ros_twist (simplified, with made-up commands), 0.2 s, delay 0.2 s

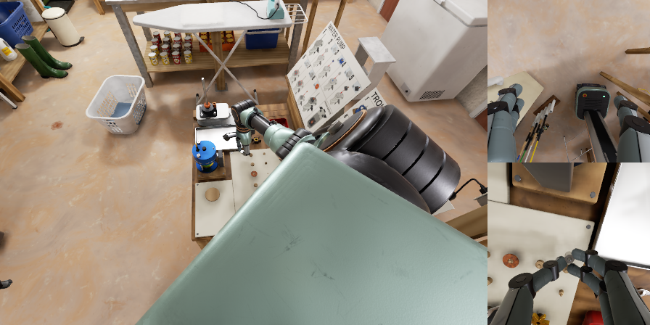R 474 -500 872, 0 0 -100, 87 -49 0, 2, tips 0 -11 145, 12 12 147, -12 5 145. L 552 336 1086, 0 0 -100, 0 -100 0, 126, tips 0 75 145, 12 -74 147, -12 -74 147. Base. Head -50 57. Camera 100 -54 1674, 35 -42 -84, -76 -64 0

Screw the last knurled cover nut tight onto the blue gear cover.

right_twist: {linear: {x: 0.067, y: 0.131, z: 0.201}, angular: {x: 0.00, y: 0.00, z: -0.63}}
right_gripper: {position: 0.000}
right_thumb: {thumb_x: 0.000, thumb_y: 0.000, thumb_z: 0.000}
right_index: {index_x: 0.000, index_y: 0.000, index_z: 0.000}
right_middle: {middle_x: 0.000, middle_y: 0.000, middle_z: 0.000}
left_twist: {linear: {x: -0.002, y: -0.002, z: 0.002}, angular: {x: 0.00, y: 0.00, z: 0.00}}
left_gripper: {position: 0.126}
left_thumb: {thumb_x: 0.000, thumb_y: 0.000, thumb_z: 0.000}
left_index: {index_x: 0.000, index_y: 0.000, index_z: 0.000}
left_middle: {middle_x: 0.000, middle_y: 0.000, middle_z: 0.000}
cmd_vel: {linear: {x: 0.000, y: 0.000}, angular: {z: 0.00}}
head: {pan: 0.00, tilt: 0.00}
